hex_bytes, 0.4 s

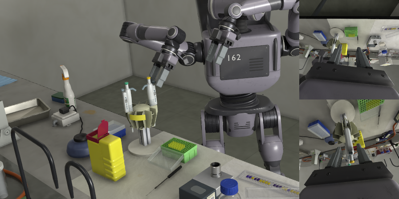R -42 635 1679, -49 78 -38, 58 -3 -81, 46. L 201 575 1711, -45 83 -32, 54 -3 -84, 44. Camera 912, -4 39 92, 99 10 0

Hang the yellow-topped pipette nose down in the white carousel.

8078086FA7F881680081A800800800800800800871
